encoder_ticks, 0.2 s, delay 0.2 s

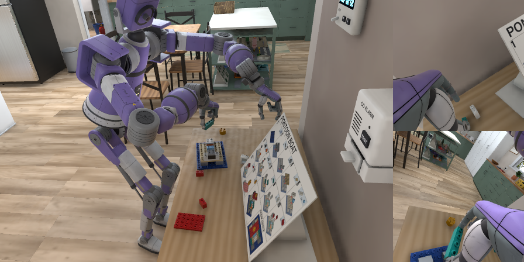R joints 90 36 -84 123 61 -56 10, 368 36 127, -2 1 -100, 24 97 0, 39, tips 15 10 124, 15 83 126, 6 45 63, -10 43 55. L joints 108 34 -91 91 48 -63 81, 628 82 169, 3 -19 -98, -99 -16 0, 26, tips 15 -18 124, 15 -75 125, 7 -43 74, -10 -40 66. Torso joints 416. Base. Camera 789 -979 761, -37 77 -52, 92 39 -7
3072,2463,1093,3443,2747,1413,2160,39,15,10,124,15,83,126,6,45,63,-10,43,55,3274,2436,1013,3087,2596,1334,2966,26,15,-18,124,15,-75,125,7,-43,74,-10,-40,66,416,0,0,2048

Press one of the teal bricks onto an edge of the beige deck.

3099,2504,1081,3415,2926,1437,1898,24,16,27,123,16,67,124,6,45,63,-10,42,56,3274,2435,1013,3087,2596,1333,2966,26,15,-18,124,15,-76,125,7,-43,74,-10,-40,65,416,0,0,2048
